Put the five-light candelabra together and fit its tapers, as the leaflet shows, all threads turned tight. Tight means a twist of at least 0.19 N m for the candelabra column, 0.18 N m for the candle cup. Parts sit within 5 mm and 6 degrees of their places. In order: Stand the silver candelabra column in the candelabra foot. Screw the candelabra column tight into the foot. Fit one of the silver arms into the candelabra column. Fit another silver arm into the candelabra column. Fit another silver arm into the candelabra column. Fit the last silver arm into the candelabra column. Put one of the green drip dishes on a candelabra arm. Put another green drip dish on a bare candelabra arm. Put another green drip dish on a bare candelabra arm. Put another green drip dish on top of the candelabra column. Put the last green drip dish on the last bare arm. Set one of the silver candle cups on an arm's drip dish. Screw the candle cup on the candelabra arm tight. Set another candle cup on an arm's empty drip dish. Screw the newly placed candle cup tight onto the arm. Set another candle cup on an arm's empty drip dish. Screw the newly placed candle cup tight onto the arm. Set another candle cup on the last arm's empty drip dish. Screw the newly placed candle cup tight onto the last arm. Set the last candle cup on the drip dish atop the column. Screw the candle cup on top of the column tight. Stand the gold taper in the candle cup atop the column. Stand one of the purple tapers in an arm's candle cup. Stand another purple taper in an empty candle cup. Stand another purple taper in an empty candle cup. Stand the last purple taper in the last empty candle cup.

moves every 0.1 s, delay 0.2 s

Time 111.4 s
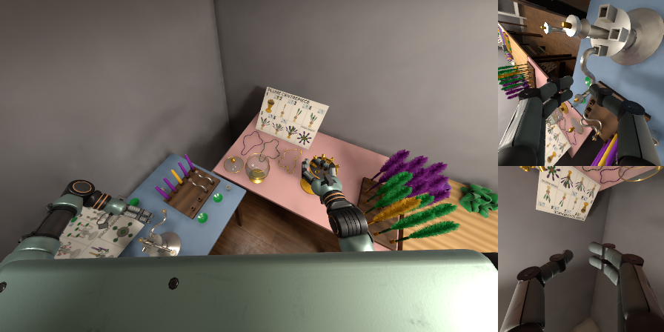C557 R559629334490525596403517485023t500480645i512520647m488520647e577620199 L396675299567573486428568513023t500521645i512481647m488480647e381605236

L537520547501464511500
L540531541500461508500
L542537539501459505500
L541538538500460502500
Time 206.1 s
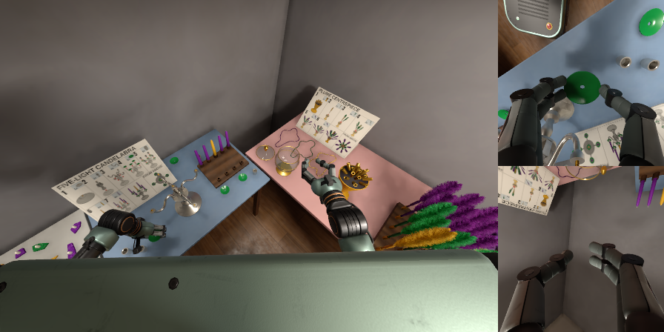C557 R558629334490525596402517485023t500480645i512520647m488520647e577620199 L398691284501600501401502485047t500536645i512471647m488471647e385604211

L492467545500499499500
L489481548500491499500
L491493540500490499500
L494500527501492500500
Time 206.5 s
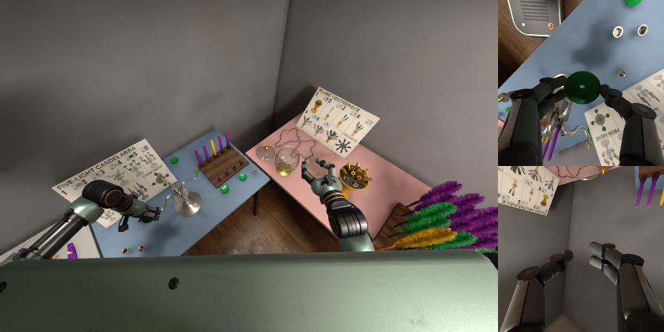C557 R558629334490525596402517485023t500480645i512520647m488520647e577620199 L396671300503600501400503496047t500536645i512471647m488471647e377599224

L497502516501495500500
L498500508
L499499503501499500500
hold
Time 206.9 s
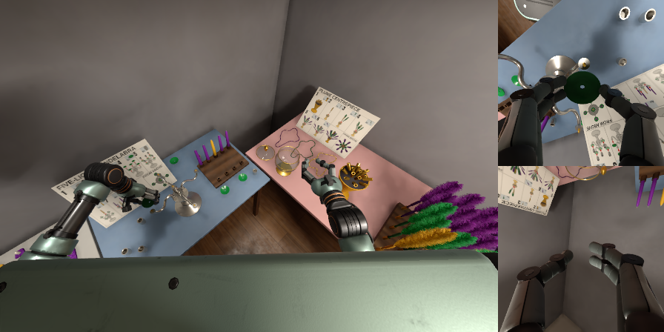C557 R558629333490525596402517485023t500480645i512520647m488520647e577620199 L393670313504600502401504485047t500536645i512471647m488471647e384608233

L500499500
hold
hold
hold
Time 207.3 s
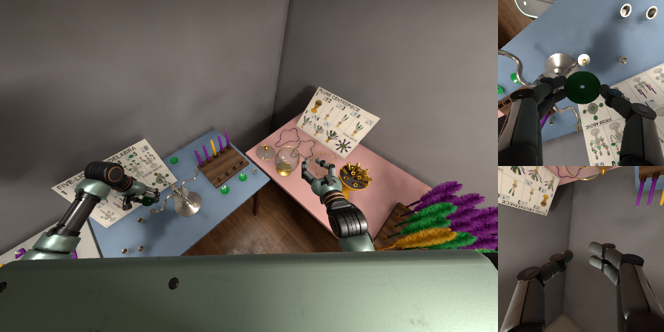C557 R558629334490525596402517485023t500480645i512520647m488520647e577620199 L393670314504600502401504484047t500536645i512471647m488471647e384609234

hold
L502501491499499500500
L503502483
L504505480499500500500
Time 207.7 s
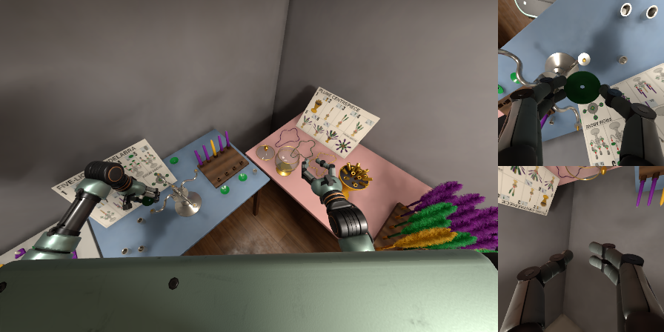C557 R558629334490525596402517485023t500480645i512520647m488520647e577620199 L393670314504600502401504484047t500536645i512471647m488471647e384609234

L504507481
L503507487499500500500
L501506494
L501505498
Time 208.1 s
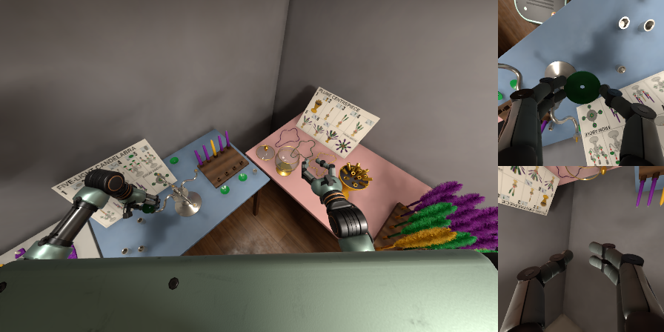C557 R558629334490525596402517485023t500480645i512520647m488520647e577620199 L394673307504600501402504483047t500536645i512471647m488471647e382606229

L501503499
hold
hold
hold
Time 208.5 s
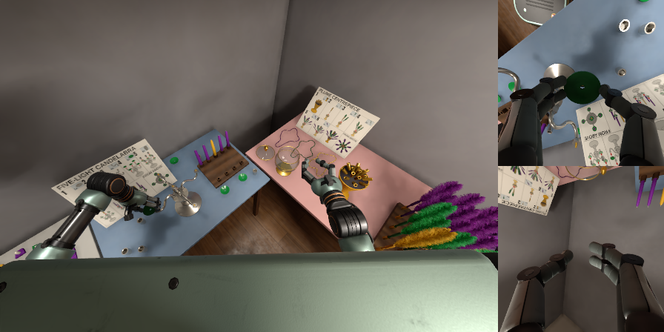C557 R558629334490525596402517485023t500480645i512520647m488520647e577620199 L394675306504600500402504483047t500536645i512471647m488471647e383607227

hold
L501499500501501500500
L501500500
L500502499
L500503499
L501502499
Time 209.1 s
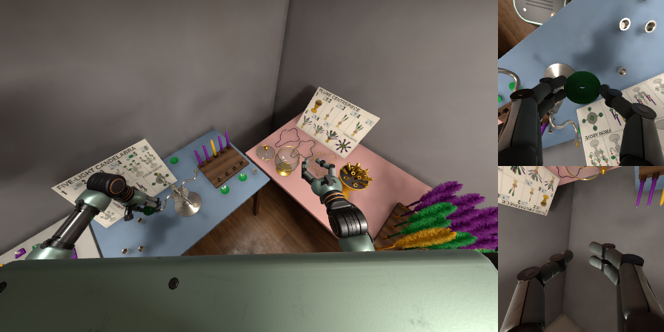C557 R558629334490525596402517485023t500480645i512520647m488520647e577620199 L394675306504600501401504484047t500536645i512471647m488471647e383607227

L501503500500500501500
L501504499
L501504499
L500504499
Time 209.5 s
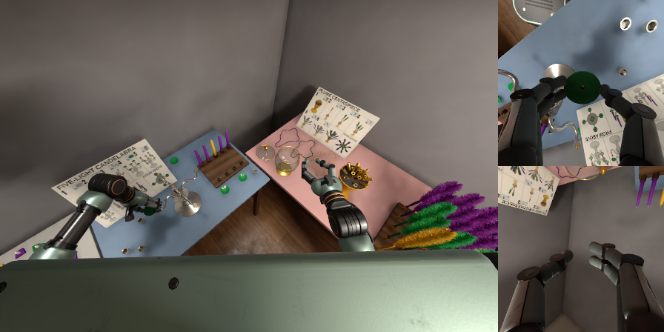C557 R558629334490525596402517485023t500480645i512520647m488520647e577620199 L394677306503600501401503484047t500536645i512471647m488471647e385609227

hold
L501501500
hold
hold
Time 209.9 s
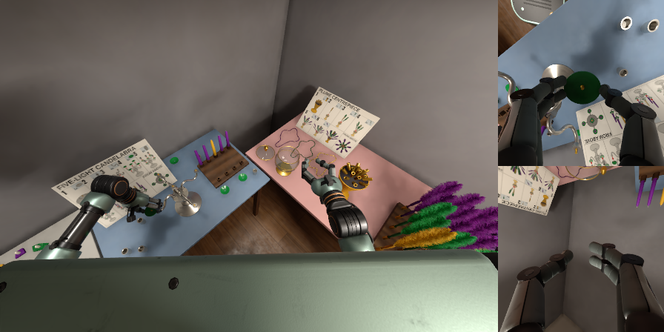C557 R558629334490525596402517485023t500480645i512520647m488520647e577620199 L394679306503600501401503484047t500536645i512471647m488471647e385609227

hold
Lt500493499i500505499m500505499
Lt500499500i500501500m500501500
Lt500501500i500498500m500498500
Lt500503500i500497500m500497500
Lt500503500i500496500m500496500
Lt500508500i500489500m500490500
Lt500506500
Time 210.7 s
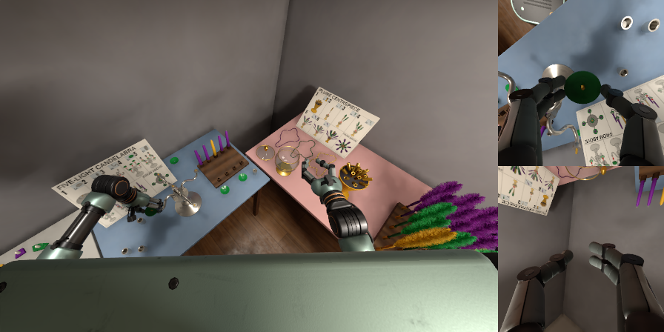C557 R558629334490525596402517485023t500480645i512520647m488520647e577620199 L394679306503600501401503484052t500538645i512469647m488469647e386610227

Lt500502500m500493500
hold
hold
hold
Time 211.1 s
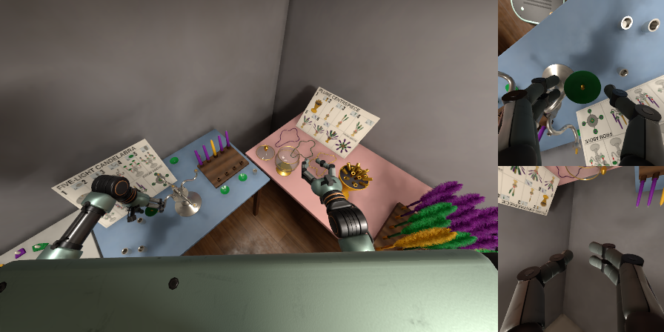C557 R558629334490525596402517485023t500480645i512520647m488520647e577620199 L394679306503600501401503484067t500544645i512460647m488460647e386610227

hold
L500492499
L501486498
L501484495500501500500
L502487489499502500500
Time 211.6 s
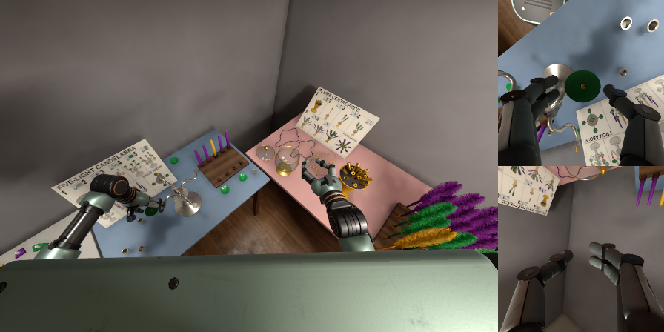C557 R558629334490525596402517485023t500480645i512520647m488520647e577620199 L394676306503600501401503484067t500543645i512459647m488459647e384608227

L502493477499505501500
L502500466499507501500
L496513458499505501500
L488526456499500500500
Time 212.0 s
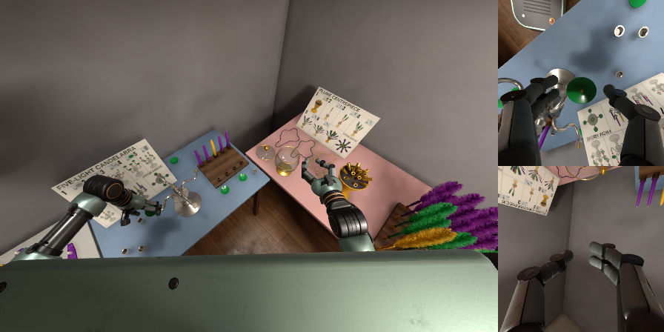C557 R558629334490525596402517485023t500480645i512520647m488520647e577620199 L395673297502600499401502490067t500543645i512459647m488459647e376598222

L481535458499494500500
L475540460499490500500
L471541460500487500500
L469540458501484500500
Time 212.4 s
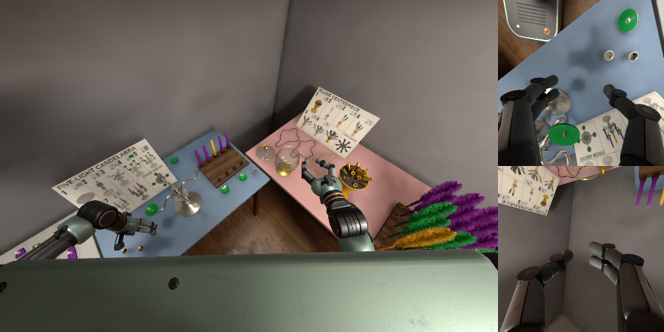C557 R558629334490525596402517485023t500480645i512520647m488520647e577620199 L389685282501600498401501486067t500543645i512459647m488459647e372588217

L468536456501482501500
L467532455501481501500
L468528456501479500500
L470525459500477500500
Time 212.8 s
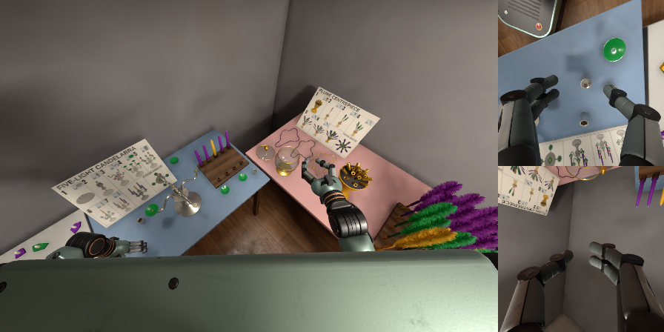C557 R558629334490525596403517485023t500480645i512520647m488520647e577620199 L375702264502600499407501463067t500543645i512459647m488459647e374587209

L479517471500481500500
L487512480500486501500
L493506490500492501500
L497503495500496500500
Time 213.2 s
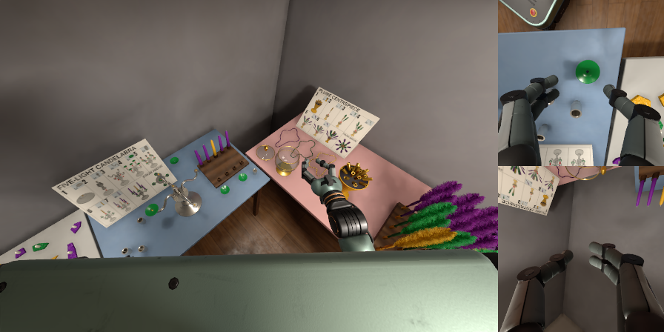C557 R558629334490525596403517485023t500480645i512520647m488520647e577620199 L364711250502600501422502438067t500543645i512459647m488459647e377588205

L499500498500498500500
hold
L500499499
hold
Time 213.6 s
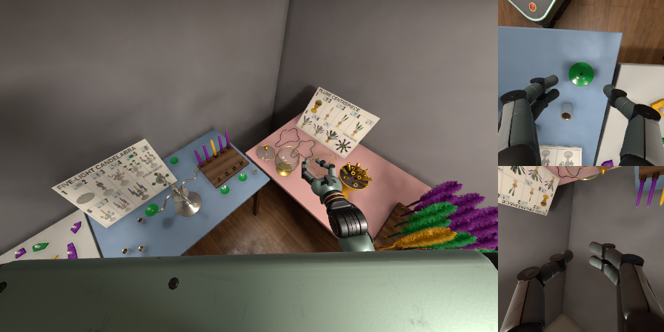C557 R558629334490525596402517485023t500480645i512520647m488520647e577620199 L363713247502600501426502433067t500543645i512459647m488459647e377589204

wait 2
L500513500500496501500
L500526501501492501500
L502531501501493500500
L502528500500496500500
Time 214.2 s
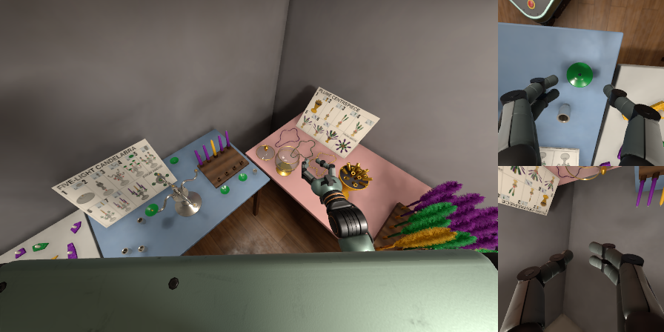C557 R558629334490525596402517485023t500480645i512520647m488520647e577620199 L362717247501600501428502430067t500543645i512459647m488459647e379592203

L502522500
L501515501
L500507500
L500503500
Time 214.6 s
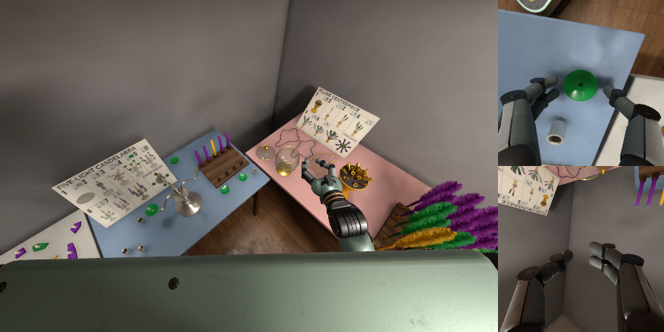C557 R558629334490525596402517485023t500480645i512520647m488520647e577620199 L363727247501600501432502426067t500543645i512459647m488459647e388605206

hold
hold
hold
Lt500496500i500504500m500504500
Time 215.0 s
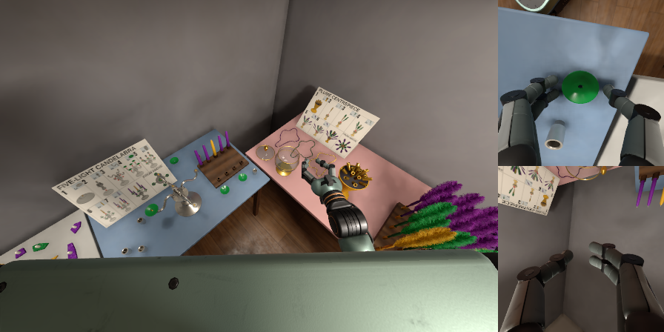C557 R558629334490525596402517485023t500480645i512520647m488520647e577620199 L362729248501600501432501426067t500542645i512459647m488459647e389607208

Lt500495500i500505500m500505500
hold
L501500500t500495500i500505500m500505500
Lt500495500i500505500m500505500
Lt500495500i500505500m500505500
